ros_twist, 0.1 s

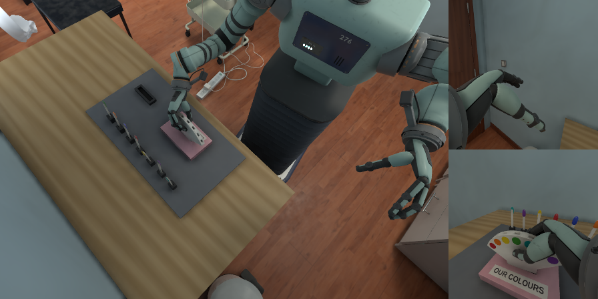R 447 -243 89, 25 68 -69, 97 -21 14, 9, tips 13 28 104, 17 50 106, 3 50 105. L 467 227 393, 72 -43 -54, -66 -67 -35, 81, tips 13 10 103, 18 -89 104, 3 -89 105. Base. Camera 736 29 829, -36 -16 -92, -55 83 8

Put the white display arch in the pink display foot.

right_twist: {linear: {x: 0.010, y: -0.010, z: -0.014}, angular: {x: 0.19, y: 0.11, z: -0.01}}
right_gripper: {position: 0.000}
right_thumb: {thumb_x: 0.000, thumb_y: 0.000, thumb_z: 0.000}
right_index: {index_x: 0.000, index_y: 0.000, index_z: 0.000}
right_middle: {middle_x: 0.000, middle_y: 0.000, middle_z: 0.000}
left_twist: {linear: {x: 0.000, y: 0.000, z: 0.000}, angular: {x: 0.00, y: 0.00, z: 0.00}}
left_gripper: {position: 0.081}
left_thumb: {thumb_x: 0.000, thumb_y: 0.000, thumb_z: 0.000}
left_index: {index_x: 0.000, index_y: 0.000, index_z: 0.000}
left_middle: {middle_x: 0.000, middle_y: 0.000, middle_z: 0.000}
cmd_vel: {linear: {x: 0.000, y: 0.000}, angular: {z: 0.00}}
